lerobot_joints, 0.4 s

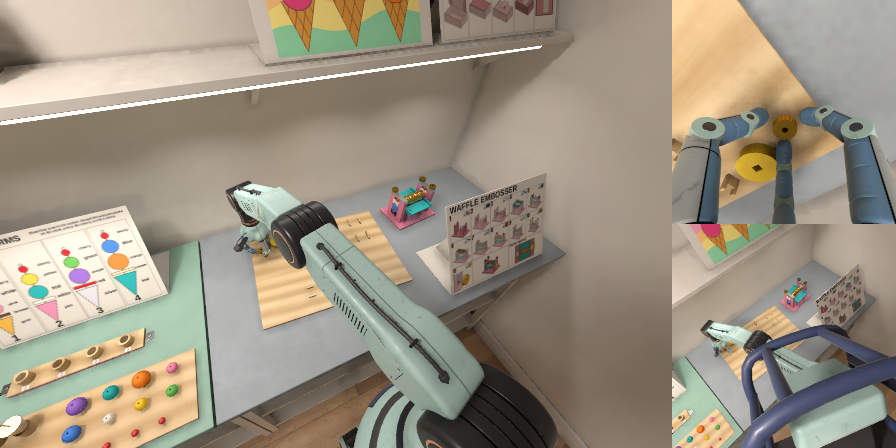R joints -16 74 39 -1 64 0, 669 195 25, 0 0 -100, 96 29 0, 37, tips 0 -26 147, 23 13 147, -23 13 147. Torso joints 322. Base. Camera 41 178 754, 63 -28 -72, -40 -91 0
{"j1.pos": -16.1, "j2.pos": 73.7, "j3.pos": 38.6, "j4.pos": -1.4, "j5.pos": 63.7, "j6.pos": -0.2, "grip.pos": 26, "thumb_x.pos": 0.0, "thumb_y.pos": -26.4, "thumb_z.pos": 146.8, "index_x.pos": 23.2, "index_y.pos": 13.4, "index_z.pos": 146.7, "middle_x.pos": -23.0, "middle_y.pos": 13.4, "middle_z.pos": 146.7, "t1.pos": 321.7, "forward.pos": 0.0, "left.pos": 0.0, "turn_left.pos": 0.0}

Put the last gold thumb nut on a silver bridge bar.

{"j1.pos": -16.1, "j2.pos": 73.7, "j3.pos": 38.7, "j4.pos": -1.4, "j5.pos": 63.7, "j6.pos": -0.2, "grip.pos": 14, "thumb_x.pos": 0.0, "thumb_y.pos": -17.3, "thumb_z.pos": 146.8, "index_x.pos": 15.3, "index_y.pos": 9.3, "index_z.pos": 146.8, "middle_x.pos": -15.2, "middle_y.pos": 8.9, "middle_z.pos": 146.8, "t1.pos": 321.7, "forward.pos": 0.0, "left.pos": -0.1, "turn_left.pos": 0.0}
